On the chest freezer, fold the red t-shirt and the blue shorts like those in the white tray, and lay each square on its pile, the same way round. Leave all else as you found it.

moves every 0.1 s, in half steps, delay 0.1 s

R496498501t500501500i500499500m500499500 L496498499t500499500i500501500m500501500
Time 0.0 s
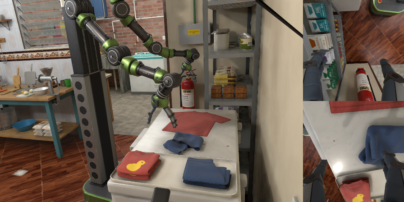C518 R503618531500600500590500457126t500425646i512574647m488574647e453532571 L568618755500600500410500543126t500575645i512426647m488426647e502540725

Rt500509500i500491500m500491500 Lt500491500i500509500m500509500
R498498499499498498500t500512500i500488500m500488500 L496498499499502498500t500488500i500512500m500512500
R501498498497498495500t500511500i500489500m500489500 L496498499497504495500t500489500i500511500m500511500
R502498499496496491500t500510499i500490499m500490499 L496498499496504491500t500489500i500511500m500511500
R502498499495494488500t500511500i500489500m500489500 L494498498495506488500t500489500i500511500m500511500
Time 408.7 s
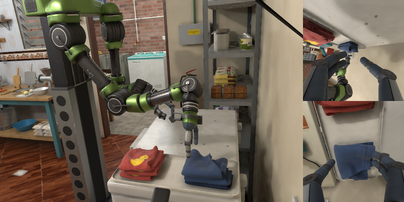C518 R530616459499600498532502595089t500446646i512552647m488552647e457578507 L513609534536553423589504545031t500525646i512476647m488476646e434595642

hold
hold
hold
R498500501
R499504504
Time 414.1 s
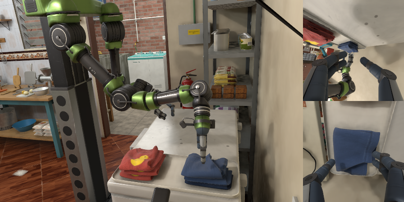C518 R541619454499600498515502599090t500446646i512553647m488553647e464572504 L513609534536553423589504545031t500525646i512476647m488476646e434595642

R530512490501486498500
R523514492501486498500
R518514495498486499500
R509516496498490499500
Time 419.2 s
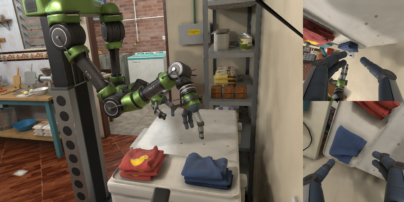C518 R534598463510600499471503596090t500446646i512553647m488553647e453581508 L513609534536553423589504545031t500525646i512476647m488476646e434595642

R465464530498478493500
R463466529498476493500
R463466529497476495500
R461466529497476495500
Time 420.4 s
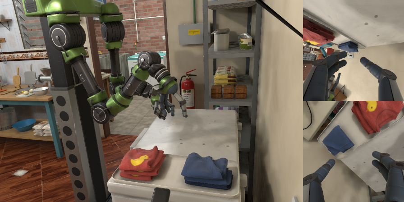C518 R517583476520598499438513577090t500446646i512553647m488553647e437589514 L513609534536553423589504545031t500525646i512476647m488476646e434595642

R477486514499488498500
R483490510
R490494507501494498500
hold
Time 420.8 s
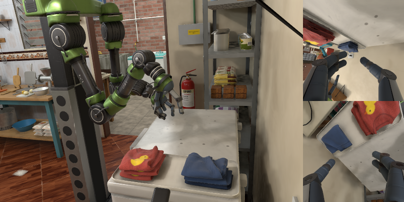C518 R514581479521598500433515573090t500446646i512553647m488553647e434591515 L513609534536553423589504545031t500525646i512476647m488476646e434595642

hold
R498498501
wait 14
R498500501e493492502 L498500501e500490500
Re488486505 Le499480502
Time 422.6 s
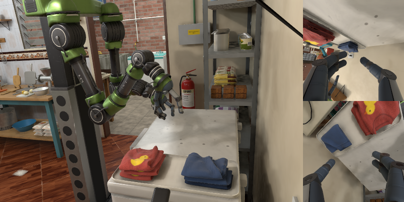C518 R514581479522598500433515572090t500446646i512553647m488553647e434591515 L513609534536553423589504545031t500525646i512476647m488476646e434595642

Re481478507 Le499472504
Re478474511 Le497466503
Re474470511 Le497460503
Re472464511 Le497456503
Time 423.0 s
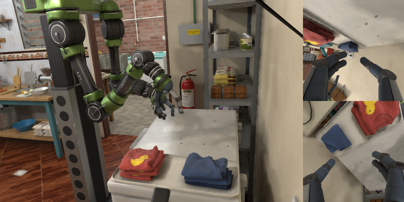C518 R514581479522598500433515572090t500446646i512553647m488553647e431588516 L513609534536553423589504545031t500525646i512476647m488476646e433592643

Re470460512 Le499450504
Re469456514 Le499448502
Re469454514 Le499446502
Re469452514 Le500446500
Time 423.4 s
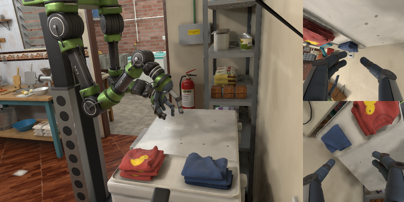C518 R514581479522598500433515572090t500446646i512553647m488553647e427582518 L513609534536553423589504545031t500525646i512476647m488476646e433584644

Re470452512 Le501446498
Re472452513 Le501446498
Re474450511 Le503446497
Re474450511 Le504446495
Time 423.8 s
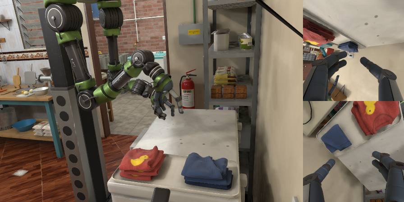C518 R514581479522598500433515572090t500446646i512553647m488553647e422575520 L513609534536553423589504545031t500525646i512476647m488476646e433575644

Re476448510 Le504446495
Re476448510 Le504446493
Re479450509 Le505448491
Re483456508 Le505454491
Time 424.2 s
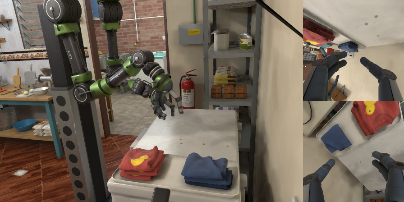C518 R514581479522598500433515572090t500446646i512553647m488553647e418566522 L513609534536553423589504545031t500525646i512476647m488476646e433566643

R498498501e488464505 Le504462493
Re491472504 Le504472493
L498496501
Re498484501 Le503484497
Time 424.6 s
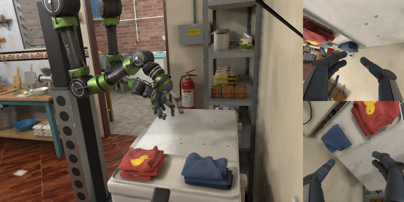C518 R513581479522598500433515572090t500446646i512553647m488553647e415560523 L513609534536553423589504545031t500525646i512476647m488476646e434560642

hold
hold
hold
hold
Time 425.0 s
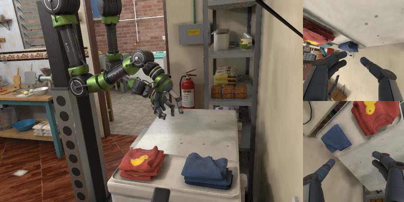C518 R514581479522598500433515572090t500446646i512553647m488553647e414558523 L513609534536553423589504545031t500525646i512476647m488476646e434558642

L499498502
R499496504 L501498504
R500496506 L500498506 B500498500
R503498511 L501498511 B500496500
R504498514 L503498513 B499493500
R504498516 L504498514 B499492500
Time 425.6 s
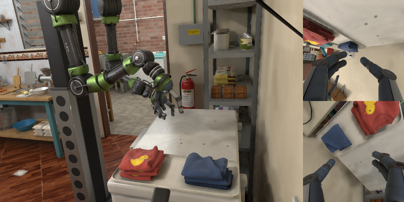C518 R514581479522598500433515572090t500446646i512553647m488553647e414558523 L513609535536553423589504545031t500525646i512476647m488476646e434558641

R505498518 L507498519 B499490500
R506498522 L509498521 B499489500
R511498528 L511500528 B498488500
R512498530 L512498530 B498487500
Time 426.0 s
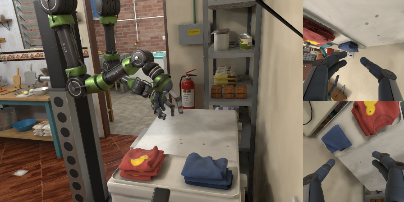C518 R513581478522598500433515572090t500446646i512553647m488553647e413558519 L512609534536553423589504545031t500525646i512476647m488476646e431557639

R513498535 L513498535 B499486500
R513498535 L513498537 B499485500
R515500537 L515500535 B498484500
R516498538 L515500537 B498483500
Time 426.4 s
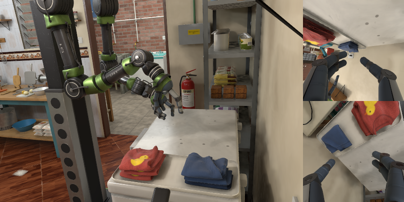C518 R513581478522598500433515572090t500446646i512553647m488553647e411558515 L512609534536553423589504545031t500525646i512476647m488476646e426557635

R514498539 L514498539 B498483500
R514498539500500500500 L513498541 B498483500
R516500540 L518498540 B498482500
R517498542 L516498540 B498482500
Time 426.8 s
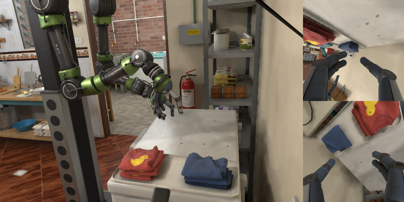C518 R513581478522598500433515572090t500446646i512553647m488553647e409558509 L512609533536553423589504545031t500525646i512476647m488476646e420557630

R516498540 L516498540 B498483500
R514498539 L514500539 B498484500
R515498537 L515498537 B498485500
R513498537 L515498535 B498485500
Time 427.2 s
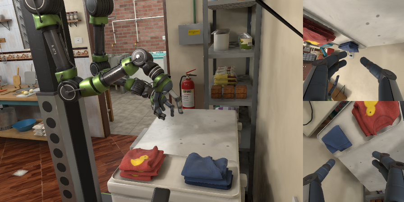C518 R513581478522598500433515572090t500446646i512553647m488553647e408557503 L512609533536553423589504545031t500525646i512476647m488476646e414556624

R513498535 L514498533 B499486500
R512498530 L512500532 B499487500
R511500528 L511500528 B499489500
R509500525 L509500525 B499490499
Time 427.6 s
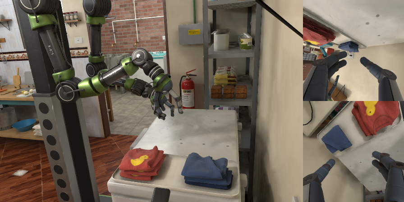C518 R513581478522598500433515572090t500446646i512553647m488553647e408557498 L512609533536553423589504545031t500525646i512476647m488476646e409556618

R506498522 L506498522 B499492500
R505498518 L505498518 B499493500
R503498513 L504498514 B499495500
R501498511 L503498511
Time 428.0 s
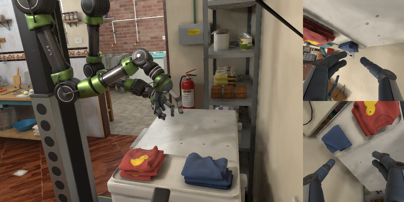C518 R513581478522598500433515572090t500446646i512553647m488553647e407557496 L512609534536553423589504545031t500525646i512476647m488476646e406556614

B500499500
hold
hold
hold
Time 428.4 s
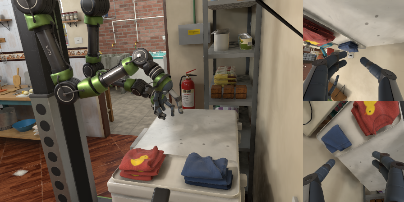C518 R513581479522598500433515572090t500446646i512553647m488553647e408557495 L513609534536553423589504545031t500525646i512476647m488476646e406556613

hold
R496498501t500502500i500497500m500497500 L494498500t500503500i500497499m500497500
R494500500t500511500i500488500m500489500 L492498500t500512500i500488499m500488500
R489500501i500488500m500489500 L484500498500502500500t500520500i500480500m500480500
R485502502t500511500i500488500m500489500 L478500498t500525500i500474500m500475500
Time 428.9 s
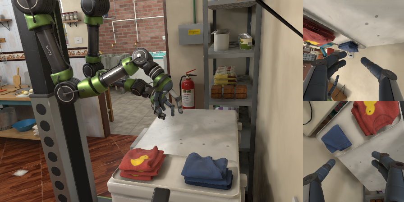C518 R513581479522598500433515572084t500448646i512550647m488550647e407557495 L512609534536553423589504545037t500528646i512474647m488473646e405555613

R479502502499498498500t500511500i500488500m500488500 L468500497500504500500t500527500i500472500m500472500
R474502503t500511500i500488500m500488500 L461498497499506498500t500527500i500473500m500472500
R468504502499496498500t500512500i500488500m500488500 L451498497498508499500t500524500i500475500m500475500
R464504502499496498500t500512500i500489500m500488500 L443500495499508498500t500516499i500484499
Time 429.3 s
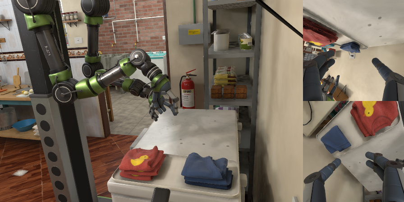C518 R511582479522597500432516572056t500462646i512535647m488536647e404557495 L508609534535553423590504543099t500559646i512442647m488442647e404555615

R460508503499496498500t500505499i500497499m500496499 L438500493498510499500i500492499
R457508505497496497500t500513496i500490497m500489497 L431500493499510498500
R453512506497496497500t500504499i500498499m500497499 L427500492498512499500
R451512505497496495500t500511497i500492498m500491498 L425502494498512499500
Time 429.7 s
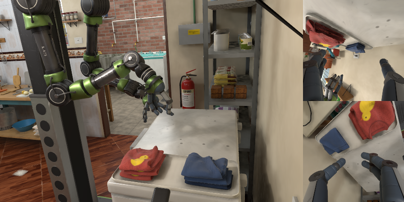C518 R505583479524597499431517570035t500473645i512526646m488526646e397558495 L499609533531552420592504539126t500574645i512427647m488426647e400553620

R451514505497496495500t500497502i500501502m500501502 L425502492498512499500
R451514505497496495500t500504499i500497500m500497500 L427502492499512498500
R451516503497496497500t500495502i500503502m500504502 L429502493499512498500
R451518503497494497500 L432502491499512498500
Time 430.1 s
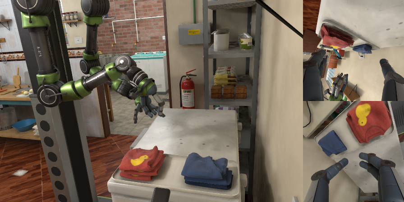C518 R497585480526596498430520568026t500478644i512522646m488522646e388558496 L487609532526551418594504533126t500575645i512426647m488426647e398550628

R453518504 L434502492498512499500
R455518506499494496500m500501500 L436502490498512499500
R455518504499496496500 L440504492498512499500
R457520505497496495500 L443504490499512498500
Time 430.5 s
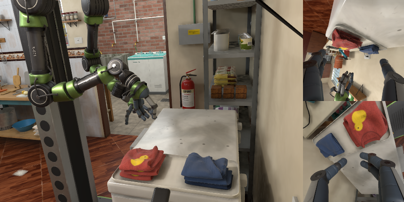C518 R490588481528596497428522566031t500475645i512523647m488524647e378557496 L476610530521551416596503526126t500575645i512426647m488426647e399548635

R457522505497496497500 L444504491499512498500
R457522505497496497500 L447504489498514499500
R457522505497494495500 L451504490498514499500
R459522505 L453506489498512499500
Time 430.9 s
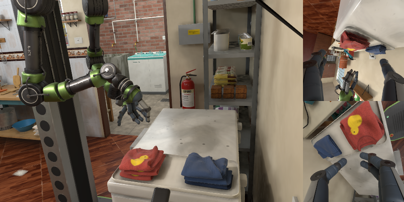C518 R483591482530595497427525564031t500475645i512523647m488524647e369556496 L467610529516550415598502520126t500575645i512426647m488426647e403546641

R459524505497494495500 L455506490499512498500
R459524505 L458506488499512498500
R462524504497496497500 L460506489498512499500
R463524504499496498500 L464506488498512499500
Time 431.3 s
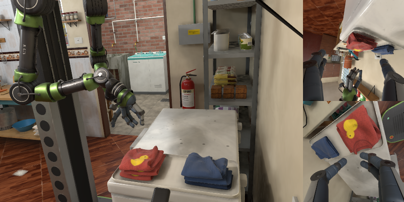C518 R477595482532595496426528561031t500475645i512523647m488524647e360553496 L460611527511549413599501513126t500575645i512426647m488426647e408545645

R463526504497494495500 L466508486500512500500
R462526504 L469508485499512498500
R463526504497496497500 L473508486499512498500
R465526505497496497500 L475508485499512498500
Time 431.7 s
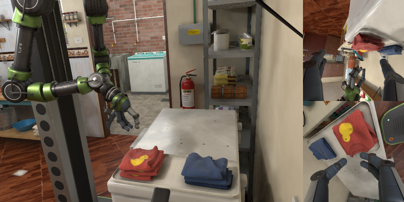C518 R471599483534594496425530559031t500475645i512523647m488524647e352550495 L454612525505548413600501507126t500575645i512426647m488426647e413546646

R465530505497496497500 L479508486500512500500
R467532505497496497500 L482508484500512500500
R467534505497496497500 L486508484498512499500
R468534503 L488510482498510499500
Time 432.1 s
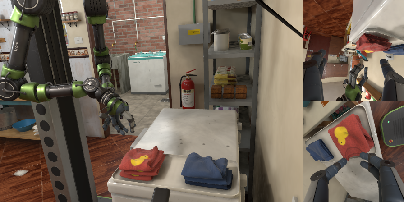C518 R465604484536593495424532557031t500475645i512523647m488524647e347547494 L450614523500548412600500500126t500575645i512426647m488426647e414546645

R468536503497498497500 L490516483
R470536504497498497500 L490522483500504500500
R472538505497496497500 L492528483
R474538505497496497500 L492534483
